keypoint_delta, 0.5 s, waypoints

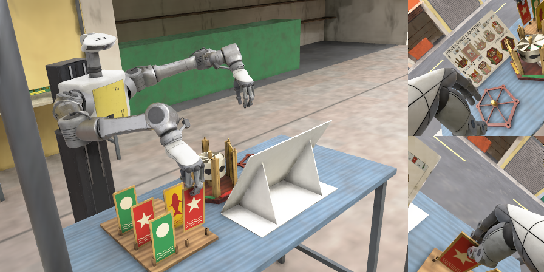R -67 535 965, 0 100 0, 64 0 -77, 0, tips 17 40 134, 25 57 135, 7 55 135, -11 44 64. L 141 476 1613, 0 100 0, -47 0 88, 40, tips 14 -23 134, 26 -78 135, 7 -79 135, -11 -43 71. Base. Camera 728, -2 36 93, 100 7 0

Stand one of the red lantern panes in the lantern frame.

R509485526501500498501499498t501513495i499494498m500494497r500497502 L500500500498500504502500496t500501500i500500500r500500500
